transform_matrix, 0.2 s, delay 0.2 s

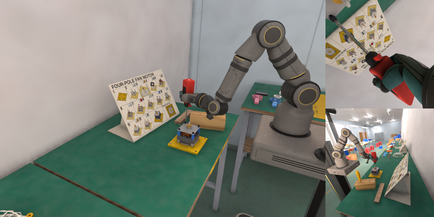R 515 24 233, 50 -87 3, 87 50 2, 7, tips 11 24 100, 18 46 101, 4 40 104. Base. Camera 139 938 577, 44 -80 -40, -87 -49 1
matrix: 0.034 0.866 0.499 0.515 -0.014 0.500 -0.866 0.024 -0.999 0.022 0.029 0.233; gripper: 0.007; thumb: 0.011 0.024 0.100; index: 0.018 0.046 0.101; middle: 0.004 0.040 0.104
base: 0.000 0.000 0.000

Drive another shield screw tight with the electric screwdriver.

matrix: 0.027 0.865 0.500 0.514 -0.014 0.501 -0.865 0.024 -1.000 0.016 0.025 0.231; gripper: 0.000; thumb: 0.012 0.044 0.095; index: 0.017 0.036 0.098; middle: 0.005 0.028 0.098
